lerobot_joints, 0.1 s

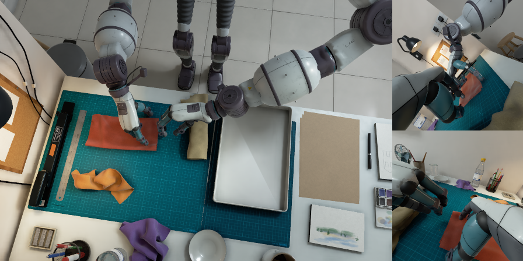R joints 18 13 -7 107 27 -65 14, 632 -135 24, 1 37 -93, 100 5 3, 63, tips 22 1 153, 21 115 155, 9 54 93. L joints 72 41 -94 98 -41 3 79, 642 -42 63, 41 -40 -82, -7 88 -47, 24, tips 21 -36 153, 30 -80 155, 6 -80 155. Torso joints 529. Base. Camera 924 78 1038, -29 -3 -96, -14 99 1
{"right_j1.pos": 17.6, "right_j2.pos": 12.7, "right_j3.pos": -6.8, "right_j4.pos": 106.7, "right_j5.pos": 26.7, "right_j6.pos": -65.4, "right_j7.pos": 14.0, "right_grip.pos": 53, "right_thumb_x.pos": 21.6, "right_thumb_y.pos": 0.7, "right_thumb_z.pos": 153.4, "right_index_x.pos": 21.2, "right_index_y.pos": 115.1, "right_index_z.pos": 155.0, "right_middle_x.pos": 8.8, "right_middle_y.pos": 54.1, "right_middle_z.pos": 92.7, "left_j1.pos": 71.9, "left_j2.pos": 41.4, "left_j3.pos": -94.3, "left_j4.pos": 97.9, "left_j5.pos": -41.1, "left_j6.pos": 2.8, "left_j7.pos": 78.6, "left_grip.pos": 20, "left_thumb_x.pos": 21.4, "left_thumb_y.pos": -35.7, "left_thumb_z.pos": 153.0, "left_index_x.pos": 30.0, "left_index_y.pos": -80.3, "left_index_z.pos": 154.7, "left_middle_x.pos": 5.7, "left_middle_y.pos": -80.5, "left_middle_z.pos": 154.7, "t1.pos": 528.9, "forward.pos": 0.0, "left.pos": 0.0, "turn_left.pos": 0.0}

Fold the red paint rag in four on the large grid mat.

{"right_j1.pos": 17.8, "right_j2.pos": 12.7, "right_j3.pos": -6.8, "right_j4.pos": 106.5, "right_j5.pos": 26.8, "right_j6.pos": -65.2, "right_j7.pos": 14.0, "right_grip.pos": 51, "right_thumb_x.pos": 21.6, "right_thumb_y.pos": 3.2, "right_thumb_z.pos": 153.4, "right_index_x.pos": 21.2, "right_index_y.pos": 113.1, "right_index_z.pos": 154.9, "right_middle_x.pos": 8.7, "right_middle_y.pos": 53.9, "right_middle_z.pos": 92.4, "left_j1.pos": 72.0, "left_j2.pos": 41.4, "left_j3.pos": -94.4, "left_j4.pos": 97.9, "left_j5.pos": -41.0, "left_j6.pos": 2.7, "left_j7.pos": 78.6, "left_grip.pos": 21, "left_thumb_x.pos": 21.6, "left_thumb_y.pos": -36.1, "left_thumb_z.pos": 153.1, "left_index_x.pos": 30.0, "left_index_y.pos": -79.8, "left_index_z.pos": 154.9, "left_middle_x.pos": 5.9, "left_middle_y.pos": -79.7, "left_middle_z.pos": 153.9, "t1.pos": 528.8, "forward.pos": 0.1, "left.pos": 0.2, "turn_left.pos": 0.0}
